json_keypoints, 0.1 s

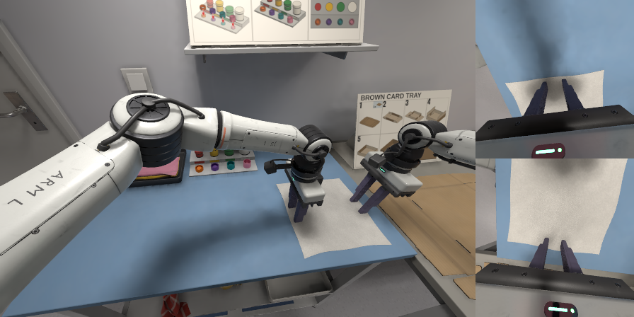R 528 -330 14, -2 8 -100, 97 26 0, 31. L 473 -123 14, 2 -9 -100, 97 26 0, 38. Base. Head 8 40. Camera 154 12 475, 76 11 -64, 14 -99 0
{"right": {"points": [530.9, -339.8, 133.7, 503.5, -336.5, 14.1, 553.1, -323.0, 14.2]}, "left": {"points": [470.1, -112.3, 133.8, 501.1, -114.9, 14.3, 444.8, -130.1, 14.2]}, "base": [0.0, 0.0, 0.000], "head": [0.138, 0.696]}

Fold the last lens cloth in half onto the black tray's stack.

{"right": {"points": [531.7, -339.9, 130.8, 505.0, -336.2, 11.2, 552.8, -323.2, 11.2]}, "left": {"points": [470.6, -112.2, 131.8, 497.4, -116.0, 12.2, 448.8, -129.1, 12.3]}, "base": [0.0, 0.0, 0.001]}
